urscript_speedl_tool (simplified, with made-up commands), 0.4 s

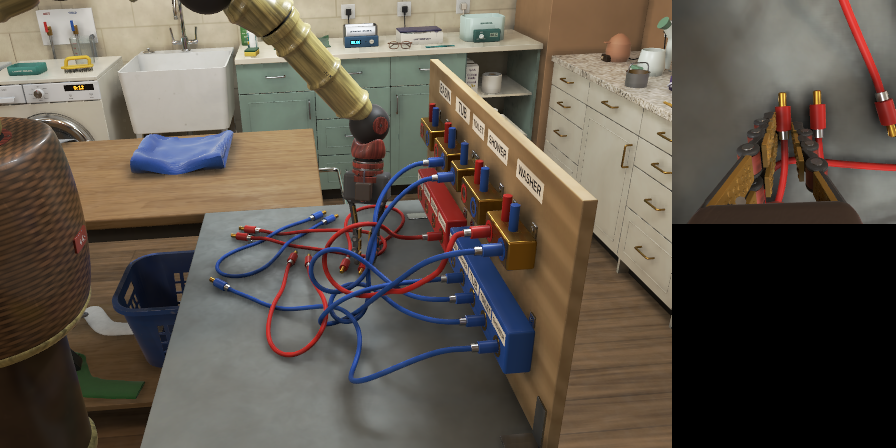R 38 638 1156, -6 98 -21, -97 0 25, 16. Base. Camera 664, -2 44 90, 100 4 0

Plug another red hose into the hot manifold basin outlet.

speedl(in_tool([0.001, -0.001, -0.032, 0.00, 0.00, -0.03]), a=5)
rq_move(255)
set_base([0.000, 0.000, 0.000])
